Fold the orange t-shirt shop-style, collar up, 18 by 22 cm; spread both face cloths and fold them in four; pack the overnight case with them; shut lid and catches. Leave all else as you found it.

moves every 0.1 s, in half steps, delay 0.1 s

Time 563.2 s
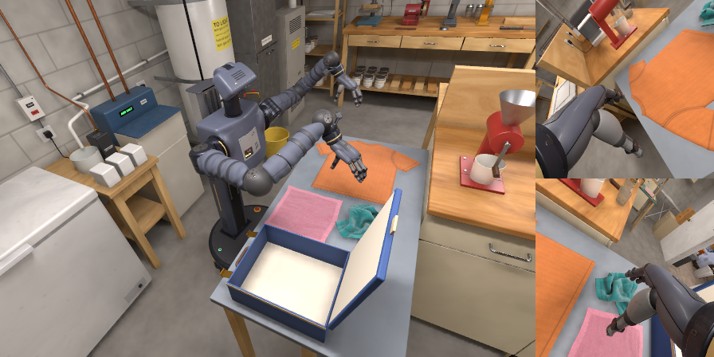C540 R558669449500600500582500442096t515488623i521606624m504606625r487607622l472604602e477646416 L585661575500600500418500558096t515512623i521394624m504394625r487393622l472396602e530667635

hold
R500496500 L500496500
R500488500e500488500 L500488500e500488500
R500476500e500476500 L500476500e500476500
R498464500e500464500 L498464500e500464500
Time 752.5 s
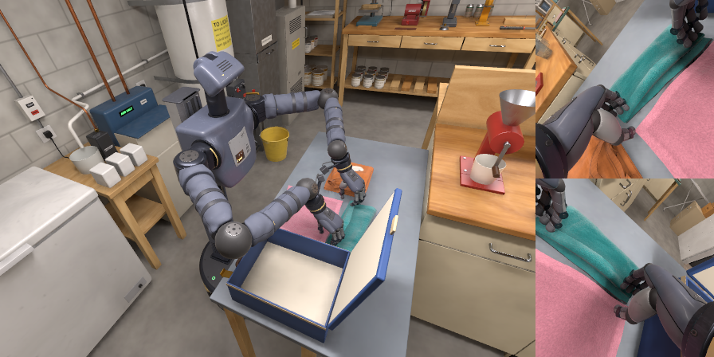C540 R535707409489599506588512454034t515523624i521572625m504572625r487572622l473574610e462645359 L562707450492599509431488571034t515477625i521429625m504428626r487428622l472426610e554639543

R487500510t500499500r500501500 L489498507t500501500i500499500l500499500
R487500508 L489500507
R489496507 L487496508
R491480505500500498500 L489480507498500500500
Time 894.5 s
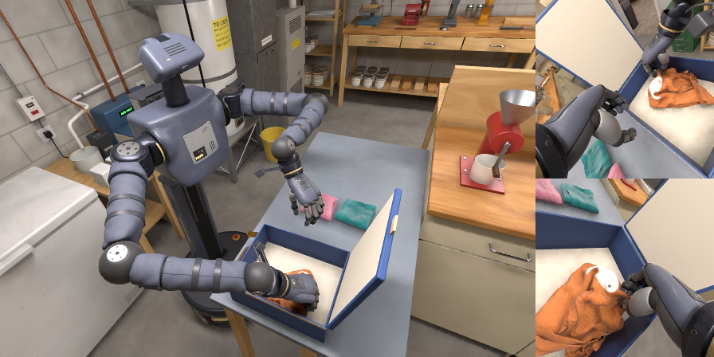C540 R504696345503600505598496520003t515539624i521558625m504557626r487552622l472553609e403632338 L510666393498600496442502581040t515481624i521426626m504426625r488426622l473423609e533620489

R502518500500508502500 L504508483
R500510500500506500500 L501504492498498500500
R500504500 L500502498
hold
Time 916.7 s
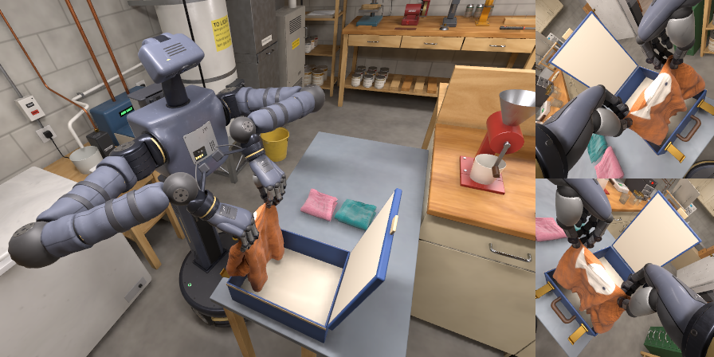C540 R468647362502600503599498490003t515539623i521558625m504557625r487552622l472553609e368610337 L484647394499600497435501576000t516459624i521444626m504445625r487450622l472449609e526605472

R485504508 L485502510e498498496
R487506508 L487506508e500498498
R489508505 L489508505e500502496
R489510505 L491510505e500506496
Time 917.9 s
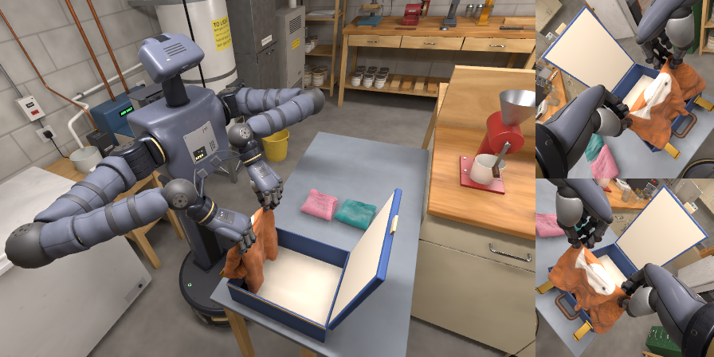C540 R466652363502600503600499490003t515539623i521558625m504557625r487552622l472553609e365611338 L483652395499600497435501576000t516459624i521444626m504445625r487450622l472449609e526606471

R517512490 L517512492
R517514490 L517514490
R519514490 L519514490
R519514490 L519514492
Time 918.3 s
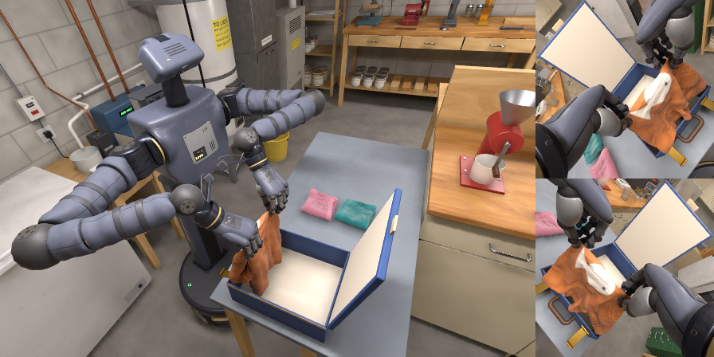C540 R470655361502600503600499490003t515539623i521558625m504557625r487552622l472553609e368612337 L487655393499600497435501576000t516459624i521444626m504445625r487450622l472449609e527609472

R519516490 L519516492
R519516492 L521516492
R519516490 L519516490
R519518490 L519516490
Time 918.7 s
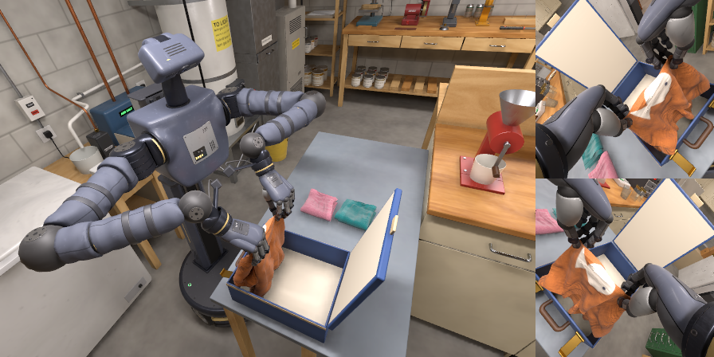C540 R474658359502600503599499490003t515539623i521558625m504557625r487552622l472553609e372613336 L491658391499600497435501576000t516459624i521444626m504445625r487450622l472449609e528611473

R517518490 L517516492
R515514490 L517516492
R513512492 L513514492
R511512495 L511512495
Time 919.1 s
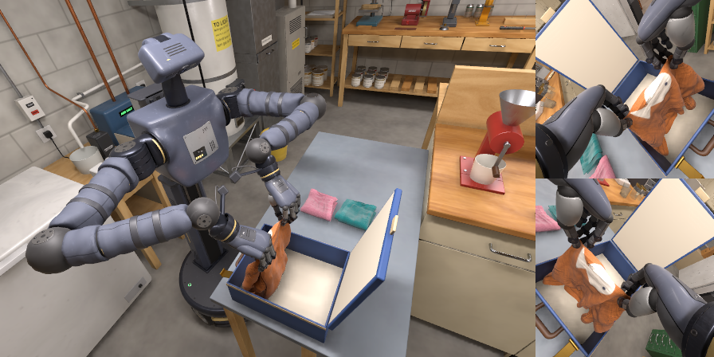C540 R478662357502600503599499490003t515539623i521558625m504557625r487552622l472553609e375614336 L495662388499600497435501576000t516459624i521444626m504445625r487450622l472449609e528613474

R508512497 L508512497
R506512497 L508512497
R506512497 L506512497
R504510498 L504510500
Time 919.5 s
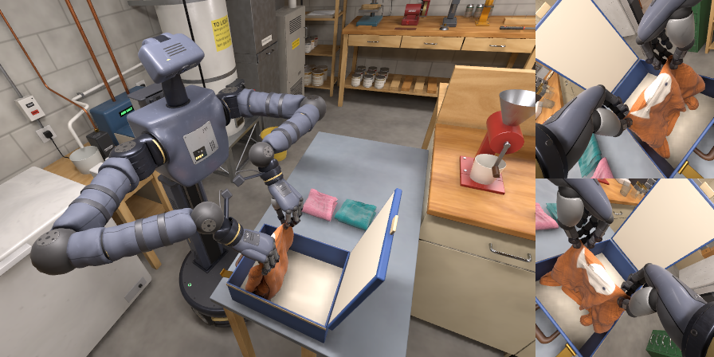C540 R480665356502600503599499490003t515539623i521558625m504557625r487552622l472553609e377615336 L497665388499600497435501576000t516459624i521444626m504445625r487450622l472449609e528615474

R500510498 L500510500e500498500
R496512500 L496510502
R494512503 L494510503
R492510503 L492512503
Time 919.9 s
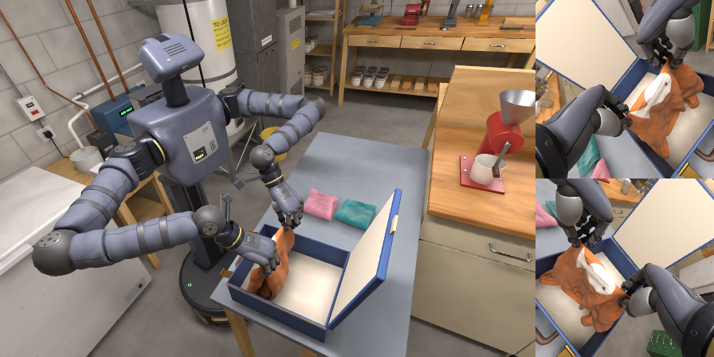C540 R480667356502600503599499490003t515539623i521558625m504557625r487552622l472553609e377616335 L496667388499600497435501576000t516459624i521444626m504445625r487450622l472449609e528616474

R492510503 L492512503
R492510503 L494510505
L496506502
R498502500
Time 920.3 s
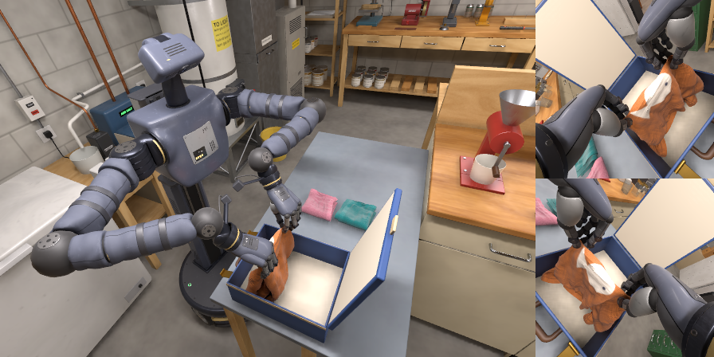C540 R478670356502600503599499490003t515539623i521558625m504557625r487552622l472553609e376617336 L495669388499600497435501576000t516459624i521444626m504445625r487450622l472449609e528617474

hold
hold
hold
hold
hold
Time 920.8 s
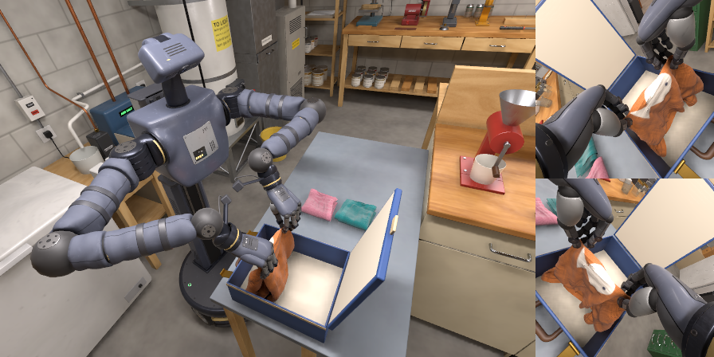C540 R478670356502600503599499490003t515539623i521558625m504557625r487552622l472553609e376617336 L495670388499600497435501576000t516459624i521444626m504445625r487450622l472449609e528617474

hold
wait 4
R504504498 L504504500
R509510495 L509510495
R511514493 L513514494
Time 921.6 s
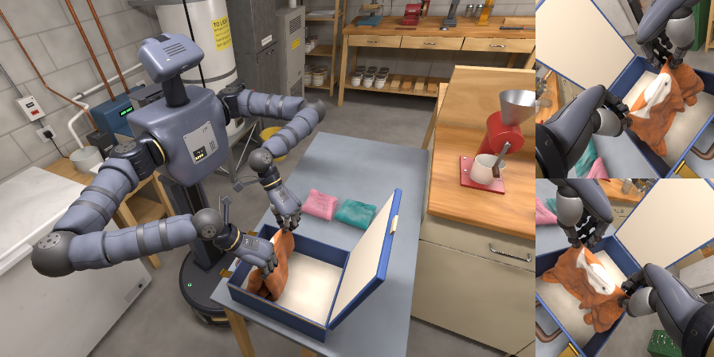C540 R479670356502600503599499490003t515539623i521558625m504557625r487552622l472553609e376617336 L495670388499600497435501576000t516459624i521444626m504445625r487450622l472449609e528617474

R511512493 L513514494
R511512493 L511512495
R513512492 L511510493
R513512492e514498496 L513512492
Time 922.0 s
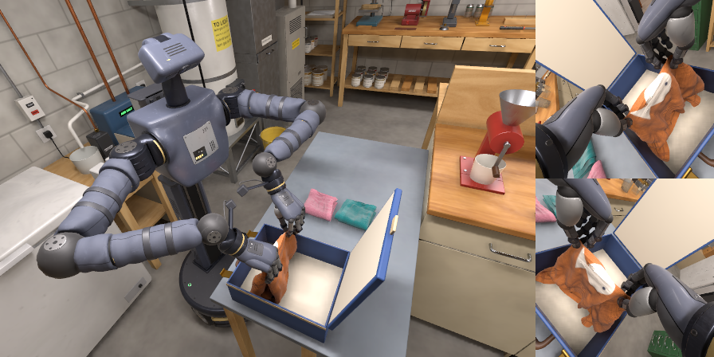C540 R482673354502600503600499490003t515539623i521558625m504557625r487552622l472553609e378618335 L498673386499600497435501576000t516459624i521444626m504445625r487450622l472449609e528619474

R513512492 L515512492
R515510490 L515512492
R515512490 L515512492
R515512490 L515512490
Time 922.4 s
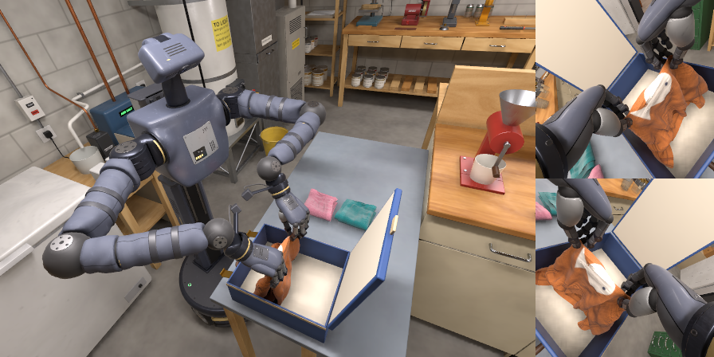C540 R485676353502600503599499490003t515539623i521558625m504557625r487552622l472553609e381618335 L501676384499600497435501576000t516459624i521444626m504445625r487450622l472449609e528621474

R515512490 L517510490
R517510490 L517510490
R517510492 L517512492
R515512492 L515512492
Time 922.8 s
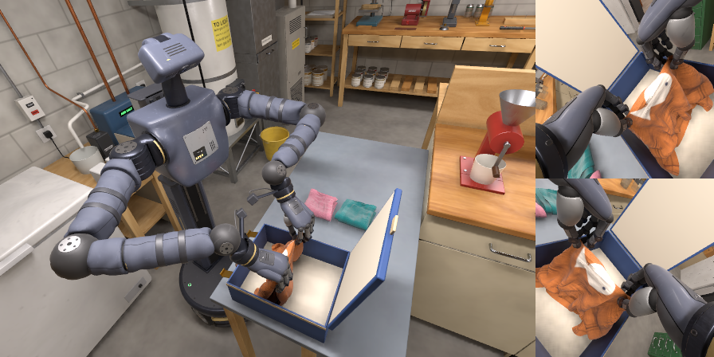C540 R488678351502600503599499490003t515539623i521558625m504557625r487552622l472553609e385620335 L505678382499600497435501576000t516459624i521444626m504445625r487450622l472449609e528622474

R515514490 L515512492
R515514490 L515514492e500502500
R515514490 L515516490e500502500
R515514492 L515514490500502500500e500502500
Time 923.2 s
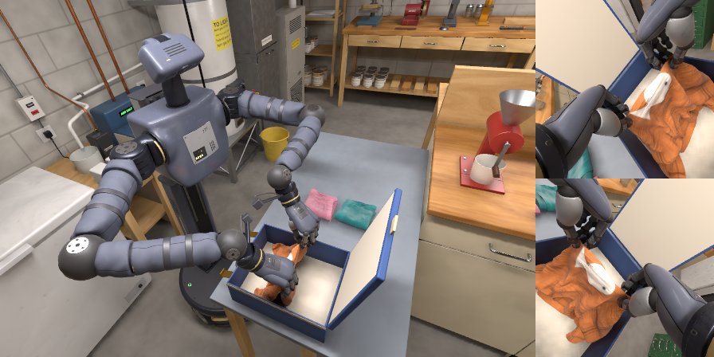C540 R492681349502600503600499490003t515539623i521558625m504557625r487552622l472553609e388621335 L508681380499600497435501576000t516459624i521444626m504445625r487450622l472449609e528624474

R515516492500498500500 L513516492
R513516492 L515516492
R513516492 L515516492
R515516492498500500500 L515516490
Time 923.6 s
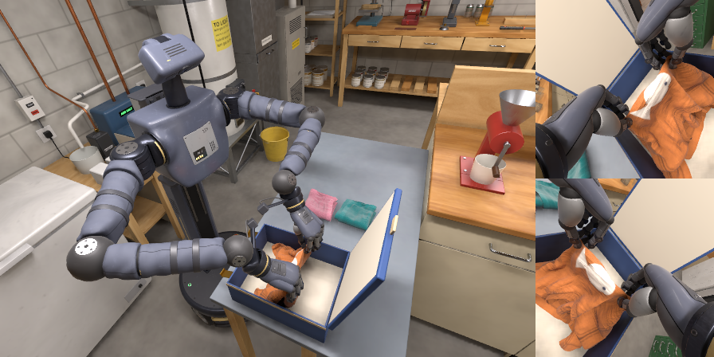C540 R495685347501600503600499491003t515539623i521558625m504557625r487552622l472553609e391623336 L511685378499600498436501577000t516459624i521444626m504445625r487450622l472449609e527625473

R515516492e518500502 L513516492
R515516492 L515516492500502500500
R515516492 L515516492
R515516492500498500500 L515518492
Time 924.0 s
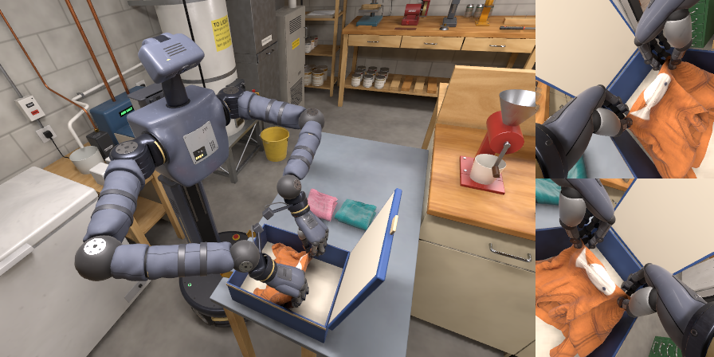C540 R498688345501600502600499491003t515539623i521558625m504557625r487552622l472553609e395623336 L515688376498600498436501577000t516459624i521444626m504445625r487450622l472449609e527627473

R515516492 L513516490
R513518492 L511516493
R511518495498498500500 L511518493500502498500
R510516497 L509518493500504498500
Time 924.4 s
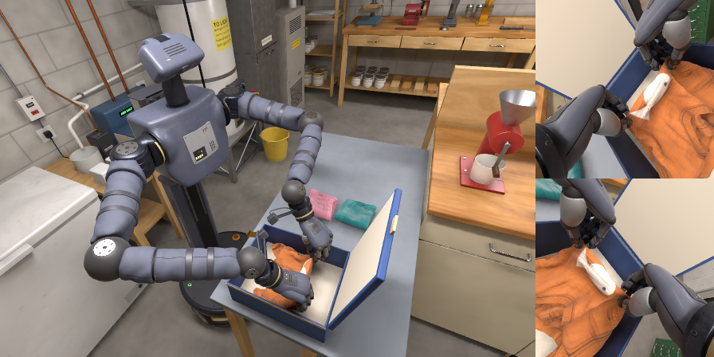C540 R501692344501600503600499492003t515539623i521558625m504557625r487552622l472553609e399625337 L517692375499600498437501577000t516459624i521444626m504445625r487450622l472449609e526629472

R509518495 L509516495
R511518495500498500500 L509518495500502500500
R512518497 L509518495
R510516497500498500500 L509518495500502500500
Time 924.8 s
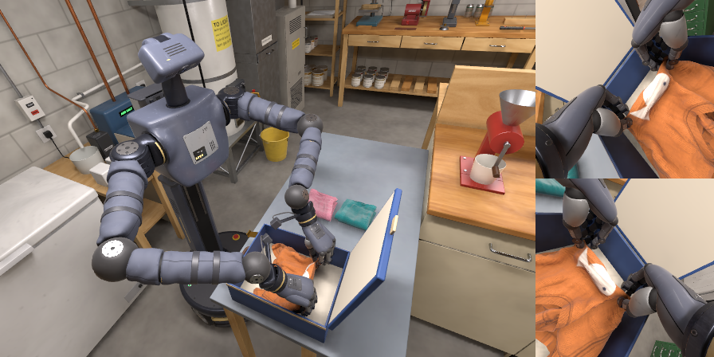C540 R504696343501600502600499494003t515539623i521558625m504557625r487552622l472553609e401628337 L520696373499600498438501579000t516459624i521444626m504445625r487450622l472449609e525631471

R508516497 L507516495
R506514497498498500500 L506514497500502500500
R504514498 L504512498
R504512498 L504512498
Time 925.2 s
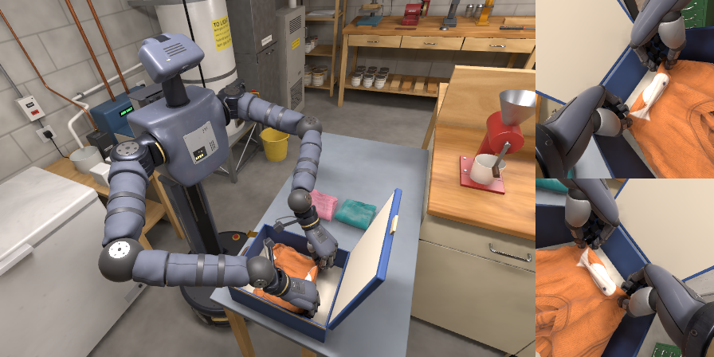C540 R505699342500600501600500495003t515539623i521558625m504557625r487552622l472553609e404629338 L521699372499600498439501580000t516459624i521444626m504445625r487450622l472449609e525633470

R502512500 L502512498
R502512500 L502512500
R502510500 L502510500
R502506500 L500506500
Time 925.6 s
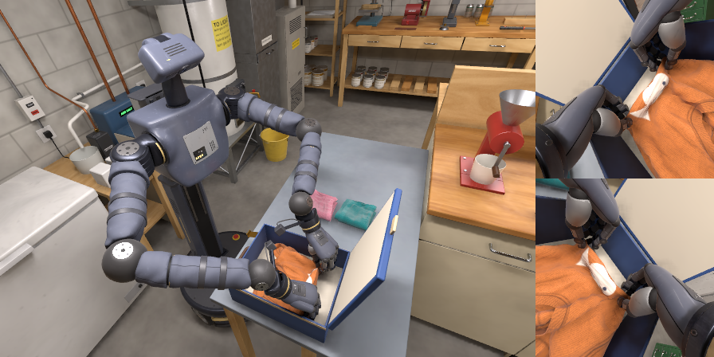C540 R506702342500600501600500495003t515539623i521558625m504557625r487552622l472553609e405631339 L522702372499600498439501580000t516459624i521444626m504445625r487450622l472449609e524635470

hold
L500500500
hold
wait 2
R496486502 L496488502e504484500
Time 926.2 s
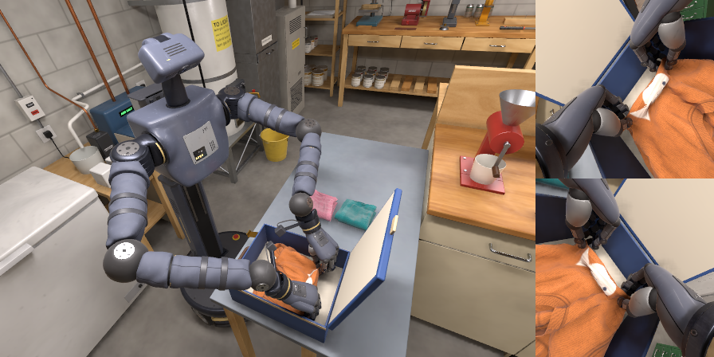C540 R506703342500600501600500495003t515539623i521558625m504557625r487552622l472553609e405631339 L522703372499600498439501580000t516459624i521444626m504445625r487450622l472449609e524635470

R490474503502502500500e487482493 L493476505500498500500e504480500
R488470503 L491468507
R489472505500502500500 L489470507500498500500
R491472505500504500500 L491470507500498500500
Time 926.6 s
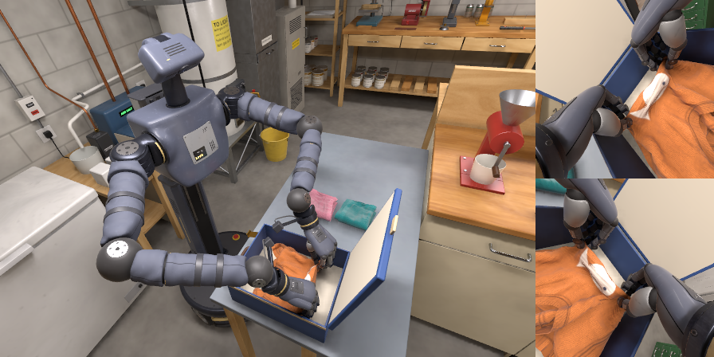C540 R504698342501600502600499494003t515539623i521558625m504557625r487552622l472553609e403629338 L520698373499600498439501579000t516459624i521444626m504445625r487450622l472449609e525632470

R491470505 L493470507500496500500
R489468505 L491470507
R487468506500502500500 L487470510500498502500
R483468508 L485468510
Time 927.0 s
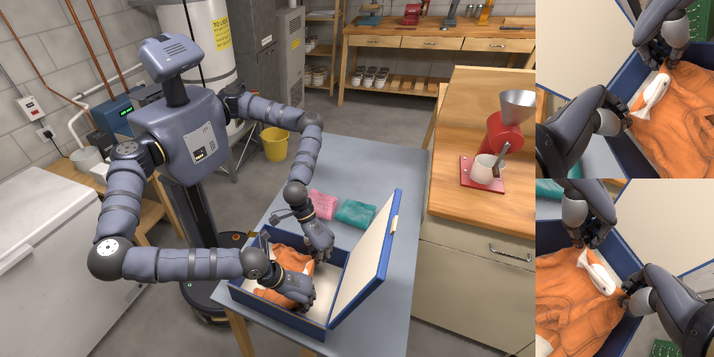C540 R502691343501600502600499493003t515539623i521558625m504557625r487552622l472553609e400626337 L518691374499600498437501578000t516459624i521444626m504445625r487450622l472449609e526630471

R481468508 L485468512
R481468510502500500500 L481468512
R479468510 L479466512500498500500e504474504
R479466512 L480466514
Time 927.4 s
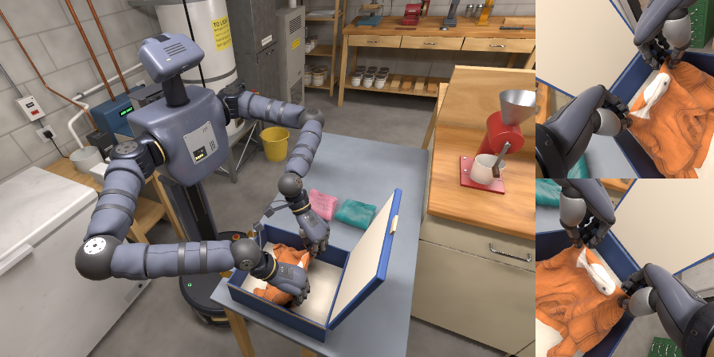C540 R498685345501600502600499492003t515539623i521558625m504557625r487552622l472553609e395623336 L514685377498600498437501577000t516459624i521444626m504445625r487450622l472449609e527626473

R477466513500502500500e475480497 L480466514
R477468513e475480497 L480466514
R479466510e477480497 L480468514
R479468512 L480468514500500500500
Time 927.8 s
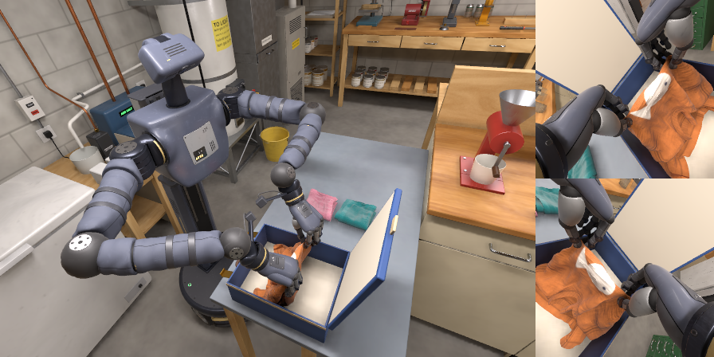C540 R493677348501600502600499491003t515539623i521558625m504557625r487552622l472553609e390619335 L510677380499600498436501577000t516459624i521444626m504445625r487450622l472449609e528622474

R479466512 L479466512
R477468513 L478466515
R477466511500502500500 L480466514
R479464510 L481466514500498500500
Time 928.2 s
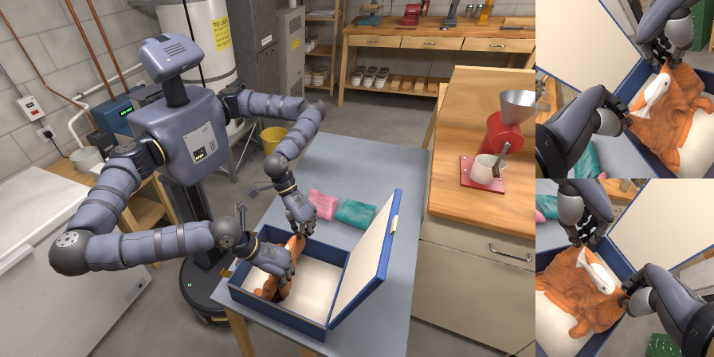C540 R489670351501600502600499491003t515539623i521558625m504557625r487552622l472553609e386616335 L505670382499600497436501577000t516459624i521444626m504445625r487450622l472449609e528618475

R479464510 L481466512
R479464510502500500500 L481464512
R481464510 L481464512
R483462510 L481462512
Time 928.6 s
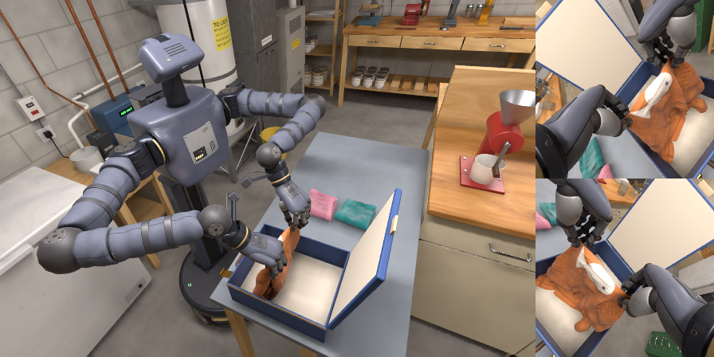C540 R484663353502600503599498490003t515539623i521558625m504557625r487552622l472553609e381614335 L501663385499600497435501576000t516459624i521444626m504445625r487450622l472449609e528614475

R483462510 L483460512e498474500
R483460510 L483462510e498474500
R483460510500502500500 L483460510500498502500e498472502
R483462508 L483462512
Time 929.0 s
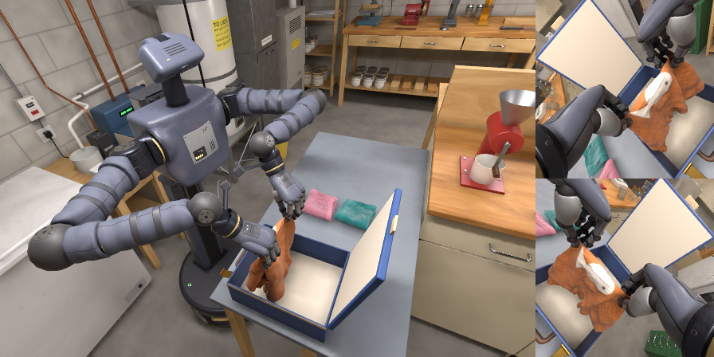C540 R481654355502600503599498490003t515539623i521558625m504557625r487552622l472553609e378611336 L497655387499600497435501576000t516459624i521444626m504445625r487450622l472449609e528609475

R483462508 L483460512
R483462510 L483462510
R483462510 L485462510
R483466510500502502500 L483466512
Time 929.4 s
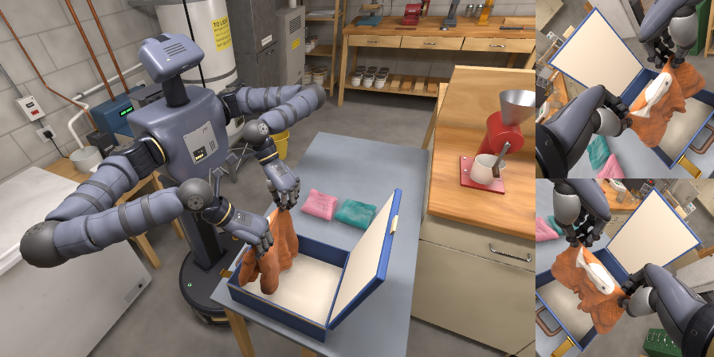C540 R477646357502600503599498489003t515539623i521558625m504557625r487552622l472553609e375609336 L494646389498600497434501575000t516459624i521444626m504445625r487450622l472449609e527604475

R483470508 L483470510500498500500
R481476510 L483476510
R481478510 L481480510
R481484508 L481484512
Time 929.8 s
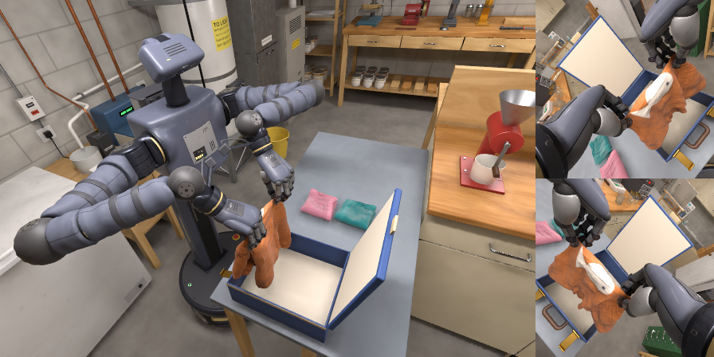C540 R473640359501600503599499488003t515539623i521558625m504557625r487552622l472553609e373607337 L490640392498600497434501575000t516459624i521444626m504445625r487450622l472449609e526601474

R481488510 L483486512
R481488510 L483488510
R481488510e482492504 L481490510
R481490508 L481490510
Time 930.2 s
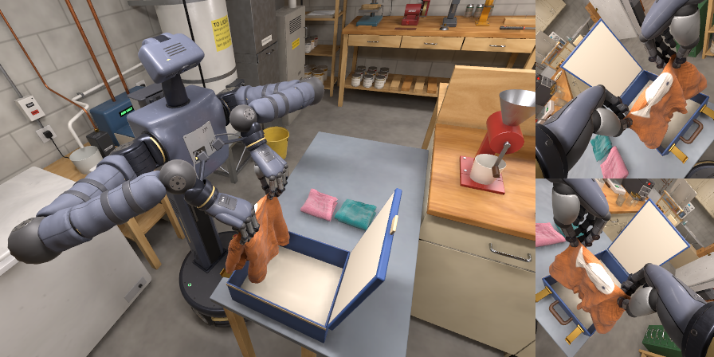C540 R469637361501600503599499488003t515539623i521558625m504557625r487552622l472553609e370607337 L486637394498600497434501575000t516459624i521444626m504445625r487450622l472449609e525599474

R481490510 L481490512
R481490510 L481490512
R481490510 L481490510
R481490510 L481490510
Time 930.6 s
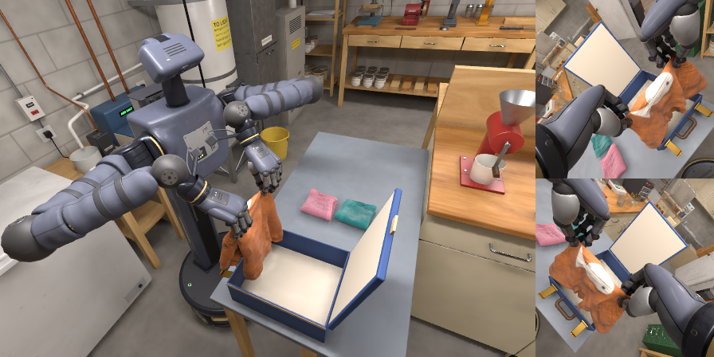C540 R465635363501600503599499488003t515539623i521558625m504557625r487552622l472553609e366606338 L482635396498600497434501575000t516459624i521444626m504445625r487450622l472449609e524597473

R483492510 L483490510
R489494505 L489494507
hold
hold
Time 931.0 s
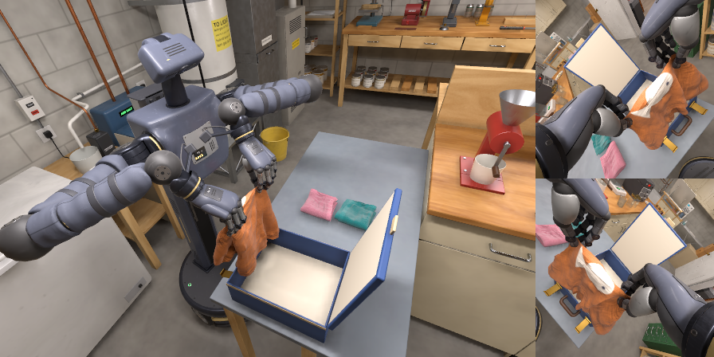C540 R462634365501600503599499488003t515539623i521558625m504557625r487552622l472553609e364606339 L479634397498600497434501575000t516459624i521444626m504445625r487450622l472449609e523595472

hold
hold
hold
hold
